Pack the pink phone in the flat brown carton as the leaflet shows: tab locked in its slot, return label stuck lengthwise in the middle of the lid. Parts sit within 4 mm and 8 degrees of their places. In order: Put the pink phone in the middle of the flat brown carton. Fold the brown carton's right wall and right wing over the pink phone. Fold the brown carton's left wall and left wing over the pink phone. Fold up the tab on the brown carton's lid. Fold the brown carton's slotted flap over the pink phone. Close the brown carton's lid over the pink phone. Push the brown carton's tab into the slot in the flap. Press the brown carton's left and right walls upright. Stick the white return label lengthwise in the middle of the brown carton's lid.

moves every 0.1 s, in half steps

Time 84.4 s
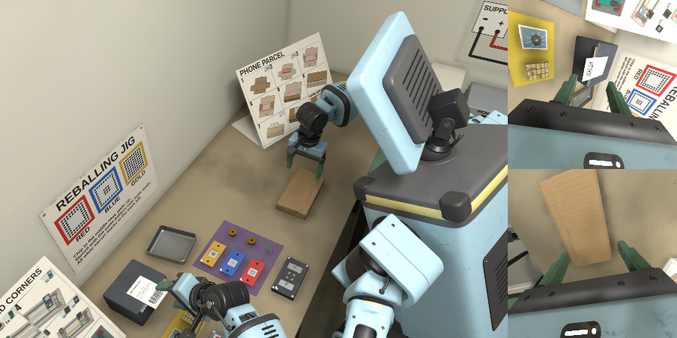C546 R540740478498600496412500547090e609681516 L447728364430562536445421528054e534697283

L493512504
hold
hold
hold
L490500503
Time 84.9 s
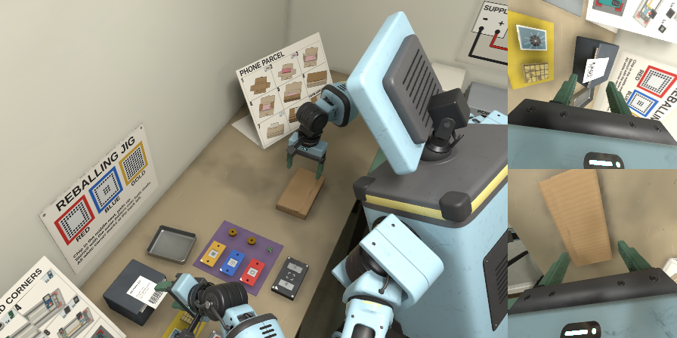C546 R540739478498600496412500547090e609681516 L447729364430561535445421528054e533697284

L480504506
L470518511
L466528517
L472524515
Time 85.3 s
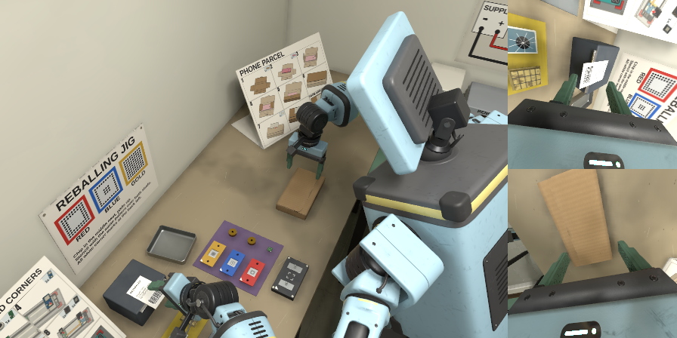C546 R540739478498600496412500547090e609681516 L441733366430562535445421528054e527696286

L482512509
L493504504
hold
hold
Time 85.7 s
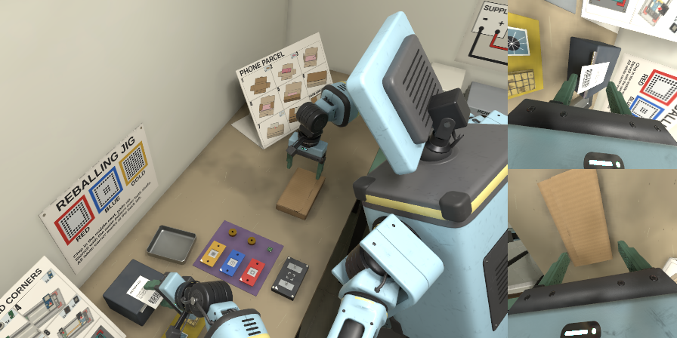C546 R540739478498600496412500547090e609681516 L439734368430562535445421528054e524696287

L500500500500500500460
L500500500500500500460
L500500500500500500460
L496498502501500502461
